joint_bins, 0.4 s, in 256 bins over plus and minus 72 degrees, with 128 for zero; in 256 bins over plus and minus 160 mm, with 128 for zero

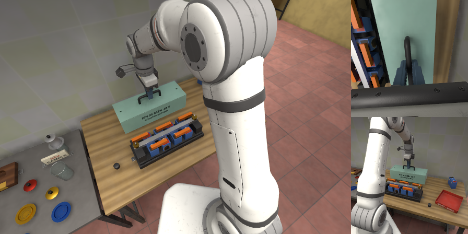R joints -40 25 97 0 58 -89, 474 341 916, 0 0 -100, 78 62 0, 10. Torso joints 387. Base. Head 8 53. Camera -2 161 1410, 60 9 -79, 14 -99 0

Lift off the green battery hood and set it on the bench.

128 134 131 128 118 128 0 128 128 128 128 128 128
